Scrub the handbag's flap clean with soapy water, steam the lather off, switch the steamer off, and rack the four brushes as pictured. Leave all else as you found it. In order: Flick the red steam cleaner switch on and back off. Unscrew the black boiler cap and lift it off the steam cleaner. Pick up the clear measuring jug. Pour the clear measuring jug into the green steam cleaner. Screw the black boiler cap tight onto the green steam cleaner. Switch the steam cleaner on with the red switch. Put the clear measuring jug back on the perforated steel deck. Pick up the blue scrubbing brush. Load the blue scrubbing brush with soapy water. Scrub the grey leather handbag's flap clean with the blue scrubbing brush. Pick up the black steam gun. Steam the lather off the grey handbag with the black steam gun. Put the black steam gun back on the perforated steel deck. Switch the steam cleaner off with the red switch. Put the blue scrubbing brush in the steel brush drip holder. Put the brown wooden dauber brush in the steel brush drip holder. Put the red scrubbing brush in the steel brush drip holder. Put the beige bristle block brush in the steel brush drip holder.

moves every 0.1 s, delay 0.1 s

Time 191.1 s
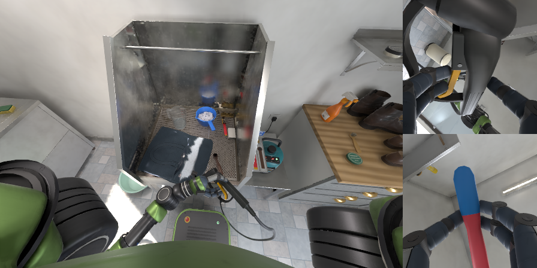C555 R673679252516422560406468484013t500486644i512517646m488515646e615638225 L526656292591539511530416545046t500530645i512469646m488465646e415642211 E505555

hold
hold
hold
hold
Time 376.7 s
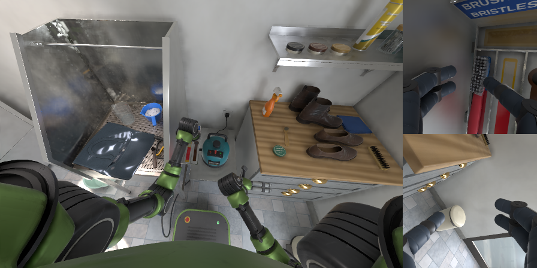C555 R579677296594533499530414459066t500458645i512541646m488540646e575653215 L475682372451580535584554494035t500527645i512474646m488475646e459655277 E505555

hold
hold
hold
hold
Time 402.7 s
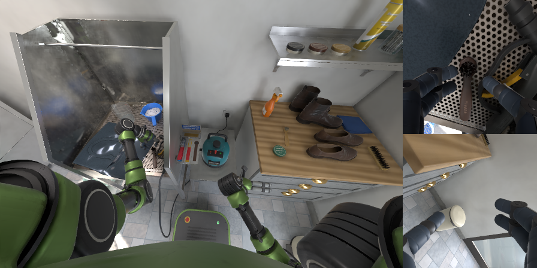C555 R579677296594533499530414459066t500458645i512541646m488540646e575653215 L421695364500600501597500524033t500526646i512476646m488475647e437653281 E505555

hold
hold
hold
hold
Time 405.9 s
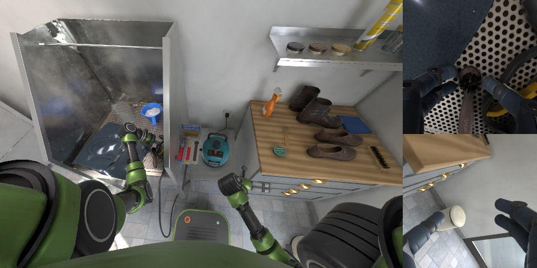C555 R579677296594533499530414459066t500458645i512541646m488540646e575653215 L421704365500600500597500525033t500525645i512476646m488475647e437653281 E505555

hold
Lt500500501
hold
hold
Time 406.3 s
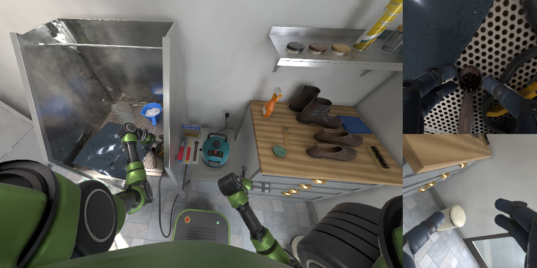C555 R579677296594533499530414459066t500458645i512541646m488540646e575653215 L421704365500600500597500525033t500525646i512476646m488475647e437653281 E505555

Lt500501500
Lt500494500i500504500m500505500
hold
Li500504500m500506500
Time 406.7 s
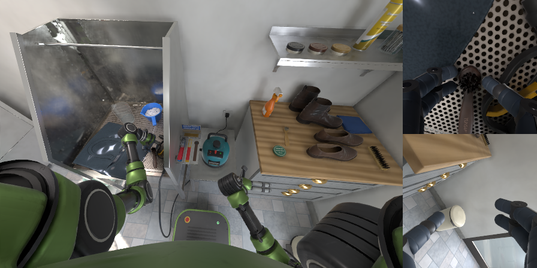C555 R579677296594533499530414459066t500458645i512541646m488540646e575653215 L421704365500600500597500525029t500523646i512477646m488477647e437653281 E505555

Lt500494500i500504500m500506500
Lt500494500i500504500m500506500
Lt500494500i500504500m500506500
Lt500498499i500501500m500502499
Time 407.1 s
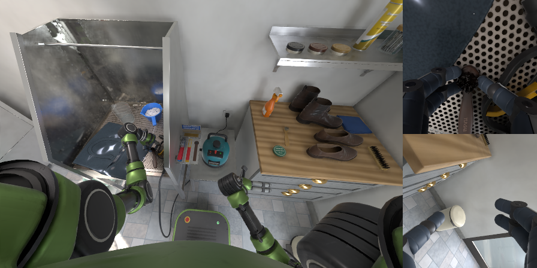C555 R579677296594533499530414459066t500458645i512541646m488540646e575653215 L421704365500600500597500525018t500517646i512481647m488483648e437653281 E505555

Lt500493496i500505498m500506497
Lt500487494i500509497m500511496
Lt500483493i500512496m500514495
L501495500t500485494
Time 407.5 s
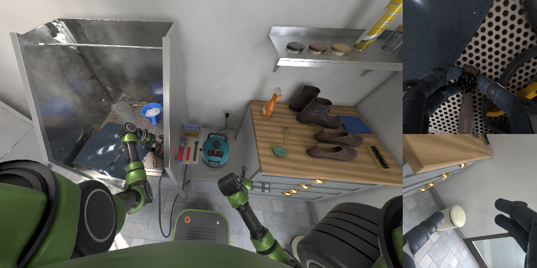C555 R579677296594533499530414459066t500458645i512541646m488540646e575653215 L421704365500600500597500525015t500515645i512482646m488483647e437653281 E505555

L501486503m500514495
L501478505i500511496
L501473506
L501472506
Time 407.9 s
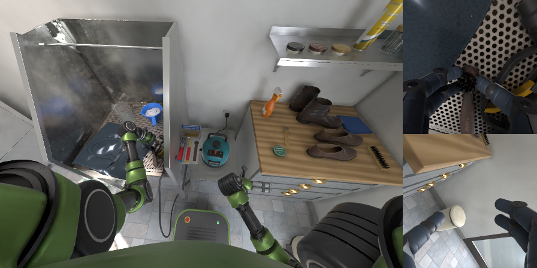C555 R579677296594533499530414459066t500458645i512541646m488540646e575653215 L421700366500600500597500525015t500515645i512482646m488483647e437653282 E505555

L501472506
L501476506
L501485503
L501493501
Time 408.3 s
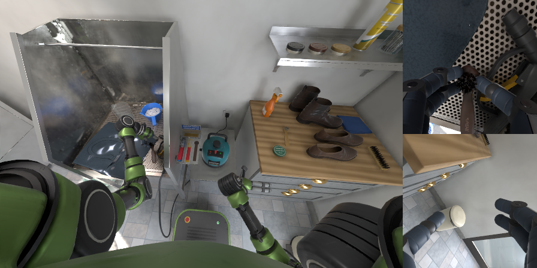C555 R579677296594533499530414459066t500458645i512541646m488540646e575653215 L421691368500600500597500525015t500515645i512482646m488483647e436651285 E505555

hold
hold
hold
hold
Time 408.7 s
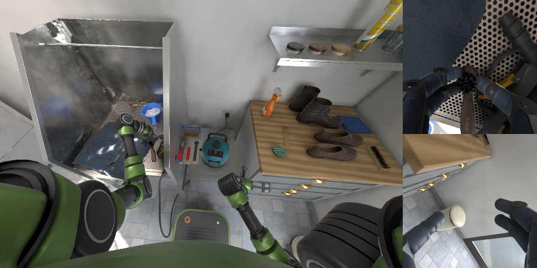C555 R579677296594533499530414459066t500458645i512541646m488540646e575653215 L421690368500600500597500525015t500515645i512482646m488483647e436651285 E505555

hold
hold
hold
hold
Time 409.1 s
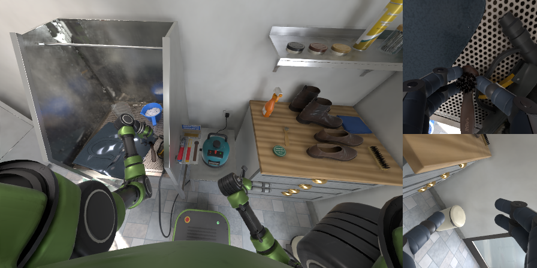C555 R579677296594533499530414459066t500458645i512541646m488540646e575653215 L421690368500600500597500525015t500515645i512482646m488483647e436651285 E505555

hold
hold
hold
hold
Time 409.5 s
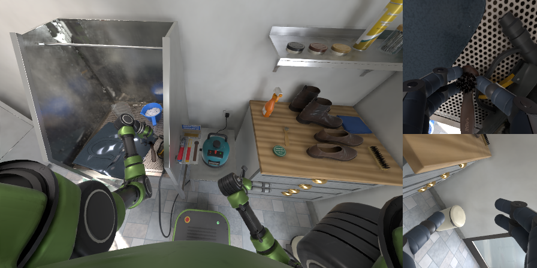C555 R579677296594533499530414459066t500458645i512541646m488540646e575653215 L421690368500600500597500525015t500515645i512482646m488483647e436651285 E505555

hold
hold
hold
hold
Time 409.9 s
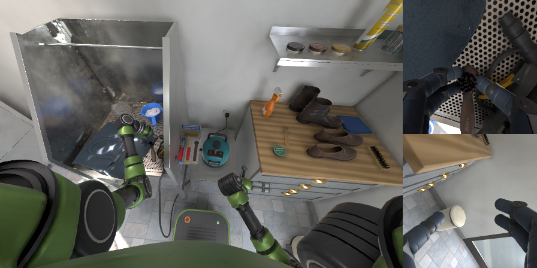C555 R579677296594533499530414459066t500458645i512541646m488540646e575653215 L421690368500600500597500525015t500515645i512482646m488483647e436651285 E505555

hold
hold
hold
hold
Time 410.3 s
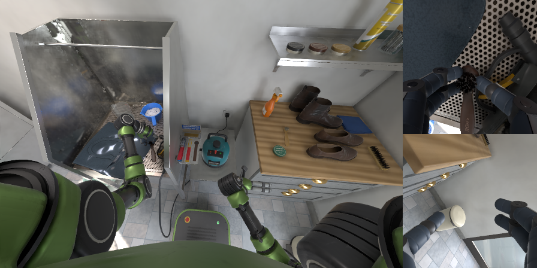C555 R579677296594533499530414459066t500458645i512541646m488540646e575653215 L421690368500600500597500525015t500515645i512482646m488483647e436651285 E505555

Lt500487495i500512495m500515494
hold
hold
hold
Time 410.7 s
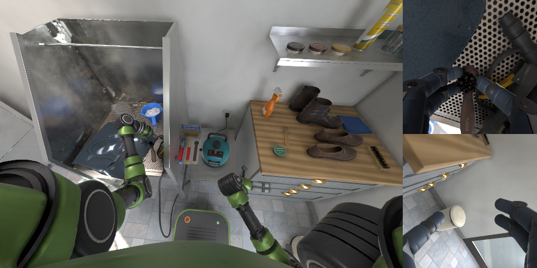C555 R579677296594533499530414459066t500458645i512541646m488540646e575653215 L421690368500600500597500525015t500515645i512483646m488483647e436651285 E505555

hold
hold
hold
hold
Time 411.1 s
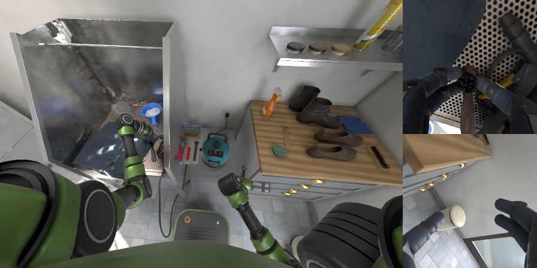C555 R579677296594533499530414459066t500458645i512541646m488540646e575653215 L421690368500600500597500525015t500515645i512483646m488483647e436651285 E505555

hold
hold
hold
hold
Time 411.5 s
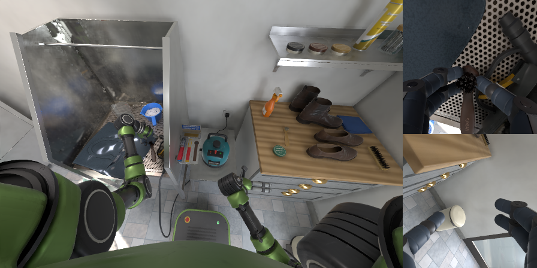C555 R579677296594533499530414459066t500458645i512541646m488540646e575653215 L421690368500600500597500525015t500515645i512483646m488483647e436651285 E505555

hold
hold
L502495499502499500500
L507475500509497498500
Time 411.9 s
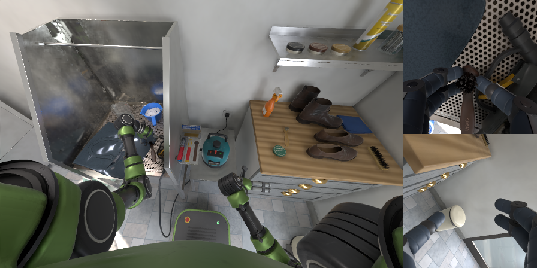C555 R579677296594533499530414459066t500458645i512541646m488540646e575653215 L421690368500600500597500525015t500515645i512483646m488483647e436651285 E505555

L513451500517494497500
L517432498522494495500
L518424496522496494500
L518422494521498493500
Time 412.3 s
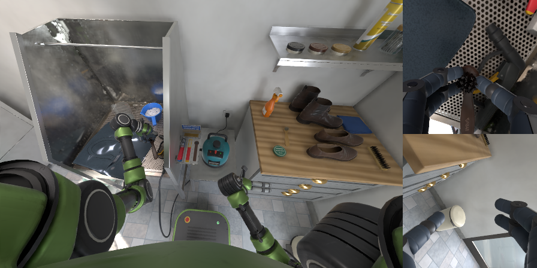C555 R579677296594533499530414459066t500458645i512541646m488540646e575653215 L426672369504598521595490530015t500515645i512483646m488483647e438654279 E505555

L516421493519500492500
L515421492518501492500
L514421490517502491500
L514423486515503489500
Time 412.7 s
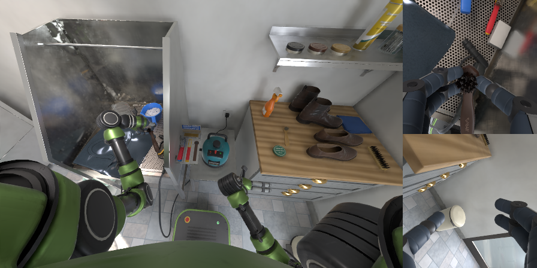C555 R579677296594533499530414459066t500458645i512541646m488540646e575653215 L430649368511591539594477527015t500515645i512483646m488483647e436654279 E505555

L517425481513504488500
L525429477508506488500
L535435475504507488500
L547444476500508490500
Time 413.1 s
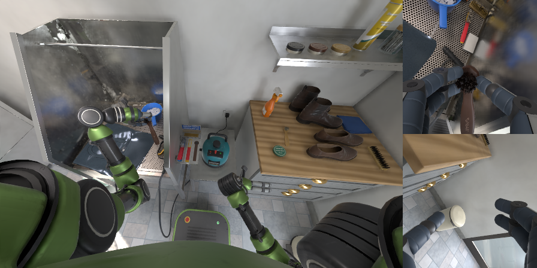C555 R579677296594533499530414459066t500458645i512541646m488540646e575653215 L439621361526582550590461518015t500515645i512483646m488483647e432651284 E505555

L558454478497509491500
L567467484494510494500
L573479490493510497500
L575497498494508502500
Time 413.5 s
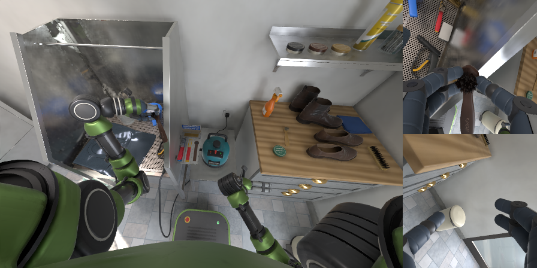C555 R579677296594533499530414459066t500458645i512541646m488540646e575653215 L457609356537582544588455511015t500515645i512483646m488483647e435648293 E505555

L574514505496506507500
L567533511497503513500
L558547516498501517500
L547559519498501521500
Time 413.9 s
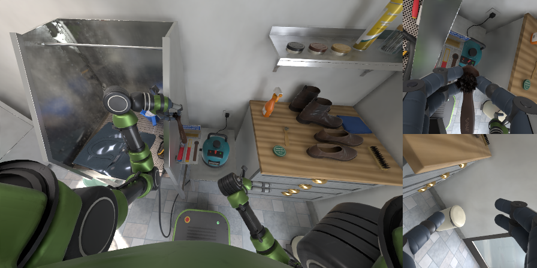C555 R579677296594533499530414459066t500458645i512541646m488540646e575653215 L482617358529588537594466508015t500515645i512483646m488483647e449649294 E505555

L538566520497502523500
L530571520494504525500
L526574519492505525500
L523575518490507526500
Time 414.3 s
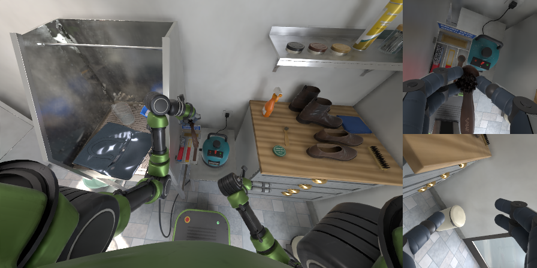C555 R579677296594533499530414459066t500458645i512541646m488540646e575653215 L494640365505595531600493506015t500515645i512483646m488483647e458650289 E505555

L521577516489508525500
L517577514487509524500
L512578512486509521500
L502578511485509516500
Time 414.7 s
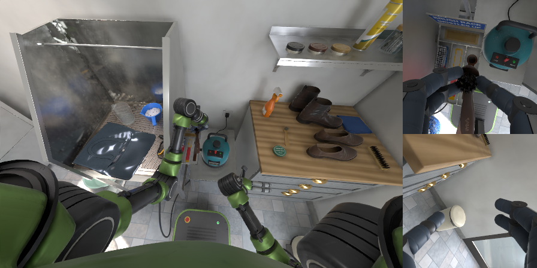C555 R579677296594534499530414459066t500458645i512541646m488540646e574653215 L499666370480597517598521495015t500515645i512483646m488483647e465649291 E505555

L493573510486508509500
L491552506490506504500
hold
L497508500
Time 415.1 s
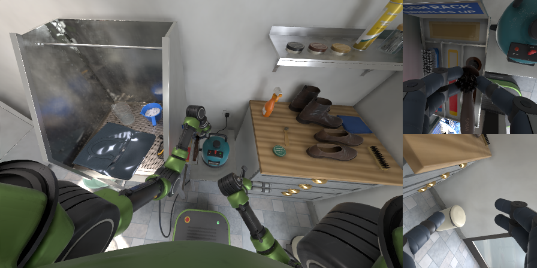C555 R579677296594534499530414459066t500458645i512541646m488540646e575653214 L498685372473596506595528485015t500515645i512483646m488483647e465647293 E505555

hold
L499500499500500499500
L500499499
hold
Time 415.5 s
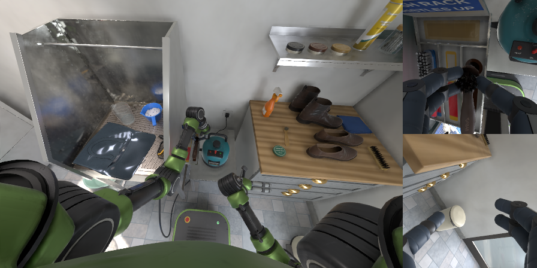C555 R579677296594534499530414459066t500458645i512541646m488540646e574653215 L497686373474596506595527484015t500515645i512483646m488483647e465647294 E505555

hold
hold
hold
hold
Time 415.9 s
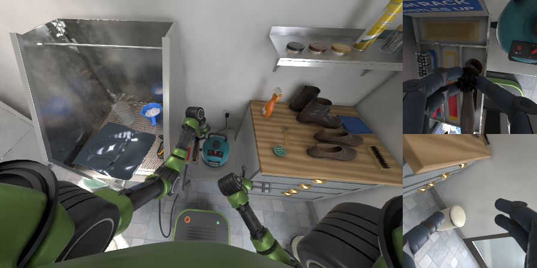C555 R579677296594533499530414459066t500458645i512541646m488540646e575653215 L497685373474596506595527485015t500515645i512483646m488483647e465647294 E505555

hold
hold
hold
hold
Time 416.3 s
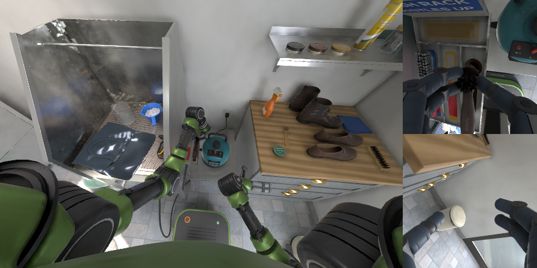C555 R579677296594534499530414459066t500458645i512541646m488540646e575653215 L497685373474596506595527485015t500515645i512483646m488483647e465647294 E505555

Lt500488495
hold
hold
hold
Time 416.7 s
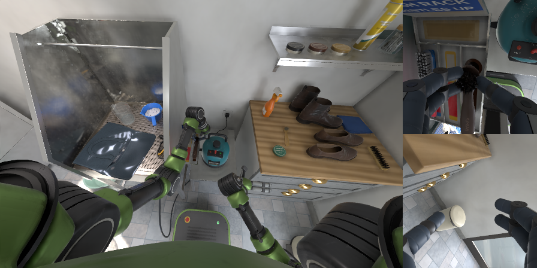C555 R579677296594534499530414459066t500458645i512541646m488540646e575653215 L497685373474596506595527485015t500515645i512483646m488484646e465647294 E505555

hold
hold
hold
hold
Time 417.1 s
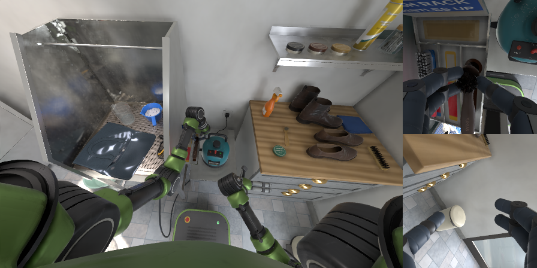C555 R579677296594533499530414459066t500458645i512541646m488540646e575653215 L497685373474596506595527485015t500515645i512483646m488484646e465647294 E505555

hold
hold
hold
hold
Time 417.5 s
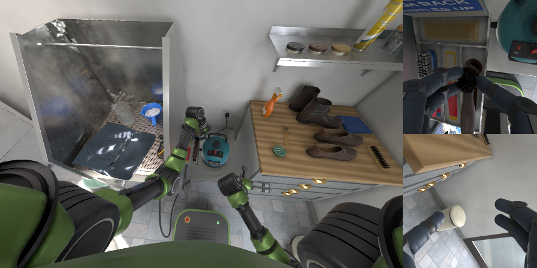C555 R579677296594534499530414459066t500458645i512541646m488540646e575653215 L497685373474596506595527485015t500515645i512483646m488484646e465647294 E505555

hold
hold
hold
hold
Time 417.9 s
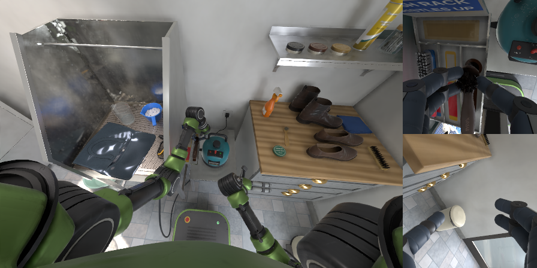C555 R579677296594534499530414459066t500458645i512541646m488540646e575653215 L497685373474596506595527485015t500515645i512483646m488484646e465647294 E505555

hold
hold
hold
hold
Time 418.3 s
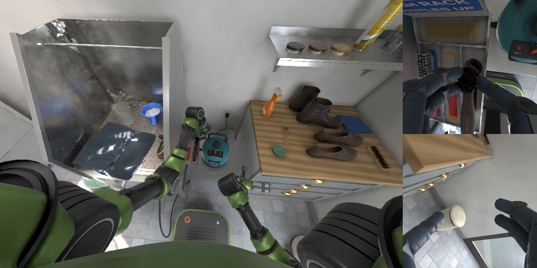C555 R579677296594534499530414459066t500458645i512541646m488540646e575653215 L497685373474596506595527485015t500515645i512483646m488484646e465647294 E505555

hold
hold
hold
hold
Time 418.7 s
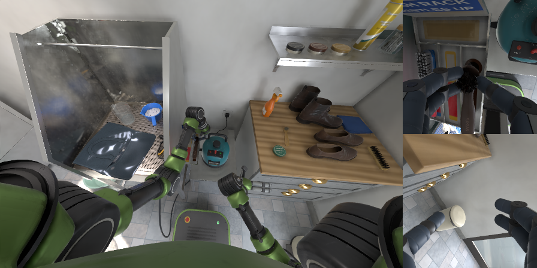C555 R579677296594534499530414459066t500458645i512541646m488540646e575653215 L497685373474596506595527485015t500515645i512483646m488484646e465647294 E505555

L499507499
L499514499
L498518499
L499516499
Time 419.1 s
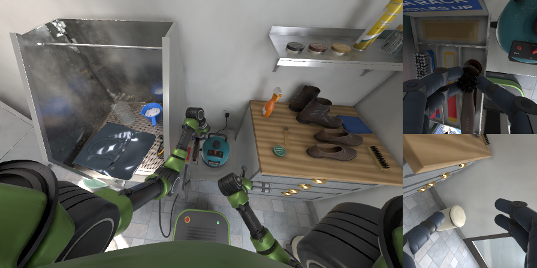C555 R579677296594534499530414459066t500458645i512541646m488540646e575653215 L497688373474596506595527484015t500515645i512483646m488484646e465647293 E505555

L499513499
L500510499
L500507499
hold
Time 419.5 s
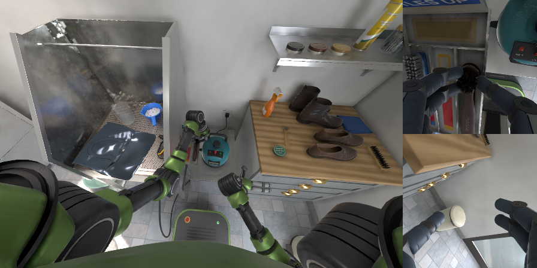C555 R579677296594534499530414459066t500458645i512541646m488540646e575653215 L497693373474596506595527485015t500515645i512483646m488484646e465648292 E505555

hold
hold
L499499499t500490497i500510496m500513495
Lt500492498i500508497m500511496
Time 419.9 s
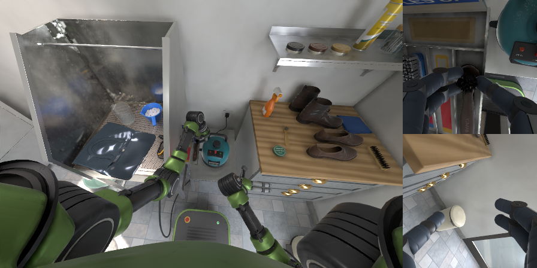C555 R579677296594533499530414459066t500458645i512541646m488540646e575653215 L497693373474596506595527484015t500515645i512483646m488484646e465648292 E505555

hold
Lt500491497
L499499499
hold
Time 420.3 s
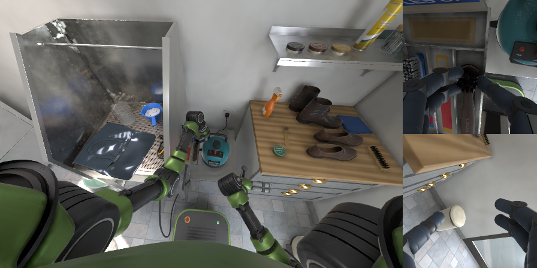C555 R579677296594533499530414459066t500458645i512541646m488540646e575653215 L497693373474596506595527484015t500516646i512483646m488484646e465648292 E505555

hold
hold
hold
hold
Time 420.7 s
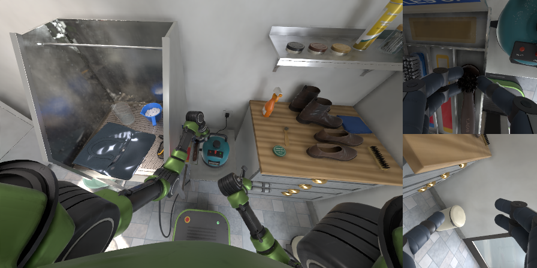C555 R579677296594534499530414459066t500458645i512541646m488540646e575653215 L497693373474596506595527484015t500516646i512483646m488484646e464648292 E505555

hold
hold
hold
hold
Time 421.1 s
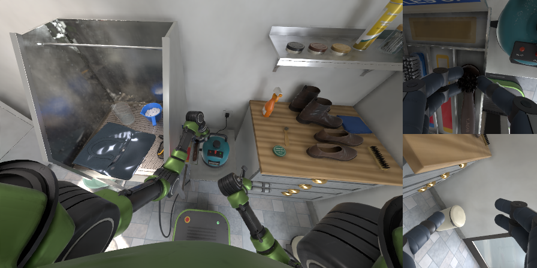C555 R579677296594534499530414459066t500458645i512541646m488540646e575653215 L497693373474596506595527485015t500516646i512483646m488484646e464648292 E505555

Lt500494498i500504498m500506498
Lt500499500i500501500m500501500
Lt500501500i500499500m500499500
Lt500503500i500498500m500497500
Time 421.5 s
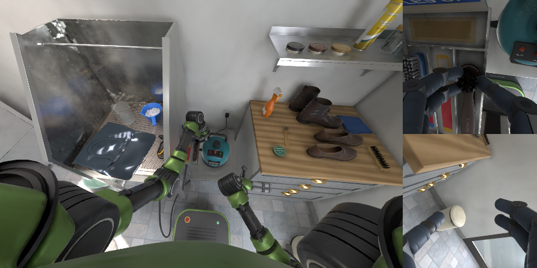C555 R579677296594533499530414459066t500458645i512541646m488540646e575653215 L497693373474596506595527484017t500517646i512482646m488483646e464648292 E505555

Lt500504500i500496500m500496500
Lt500507500i500494500m500495500
Lt500507500
Lt500507500i500496500
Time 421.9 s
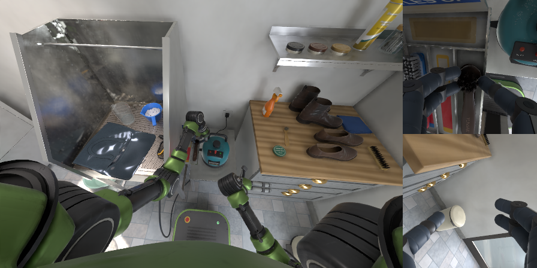C555 R579677296594533499530414459066t500458645i512541646m488540646e575653215 L497693373474596506595527484026t500522646i512478646m488479647e465648292 E505555

Lt500502499i500500501
Lt500499500
L500495498
L501483496i500501500
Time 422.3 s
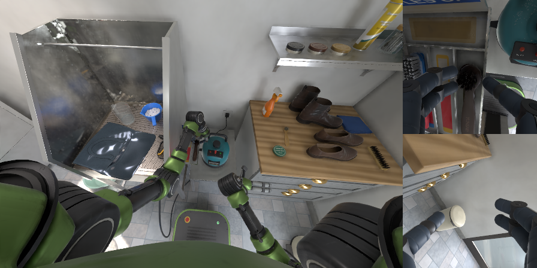C555 R579677296594534499530414459066t500458645i512541646m488540646e575653215 L497693373474596506595527485031t500525646i512477647m488477647e464648292 E505555

L503470493
L505460491502500500500
L505452487504498498500
L503442482509495492500
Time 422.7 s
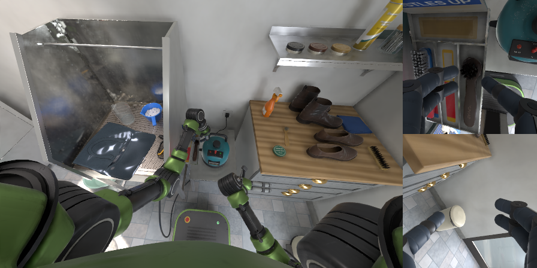C555 R579677296594533499530414459066t500458645i512541646m488540646e575653215 L499682370474596508595527485030t500524646i512477647m488477647e465648292 E505555

L497433478512492485500
L490427477513490479500
L482425478511490475500
L478426479509491473500
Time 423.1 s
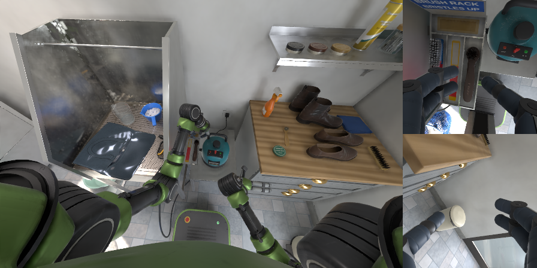C555 R579677296594534499530414459066t500458645i512541646m488540646e574653215 L498662365490598518599511496030t500524646i512477647m488477647e460651286 E505555

L475426479508492473500
L474428479507493475500
L473428478506494476500
L472428479505496478500
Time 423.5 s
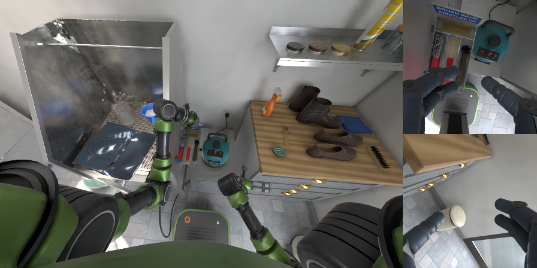C555 R579677296594533499530414459066t500458645i512541646m488540646e575653215 L490635357520594528597478505030t500524646i512477647m488477647e454652286 E505555

L467431481504498480500
L458437485503499482500
L447448491504499484500
L435463497505497489500
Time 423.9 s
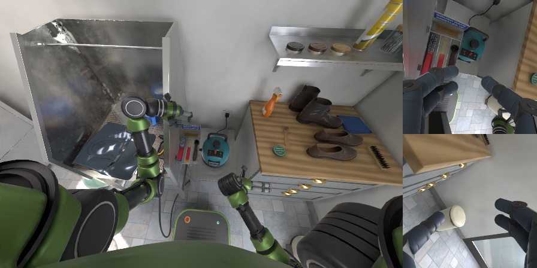C555 R579677296594533499530414459066t500458645i512541646m488540646e575653215 L477613352539586533590457506030t500524646i512477647m488477647e444649293 E505555

L428480503507494494500
L426495509509492499500
L430509517509490503500
L439521528507491505500
